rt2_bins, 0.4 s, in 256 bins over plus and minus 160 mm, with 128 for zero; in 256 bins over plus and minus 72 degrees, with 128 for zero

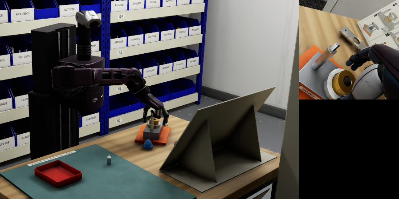R 477 -179 67, 0 0 -100, 97 25 0, 63, tips 12 1 105, 20 77 105, 6 77 105, -9 34 56, -18 32 50. Base. Camera 1176 -1876 759, -37 87 -31, 91 40 4

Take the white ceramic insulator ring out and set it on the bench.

0 128 128 122 128 128 128 98 128 132 128 128 122 128 128 122 128 128 128 128 128 128 128 128 128 128
